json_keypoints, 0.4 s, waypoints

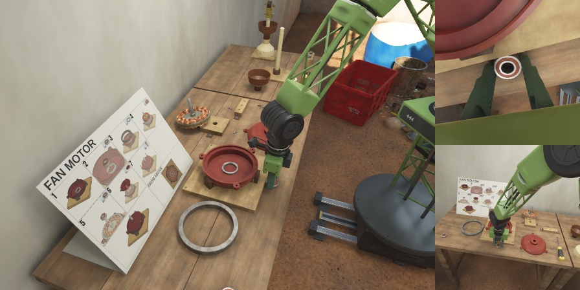R 847 98 7, 0 0 -100, -60 -80 0, 38. Base. Camera 1189 687 728, -20 -73 -65, -96 27 0
{"arm": {"points": [847.5, 97.7, 126.9, 864.7, 120.6, 6.8, 829.8, 74.5, 6.9]}, "base": [0.0, 0.0, 0.000]}

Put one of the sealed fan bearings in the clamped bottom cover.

{"arm": {"points": [843.1, 102.4, 158.8, 857.5, 121.6, 38.7, 828.2, 82.9, 38.8]}}
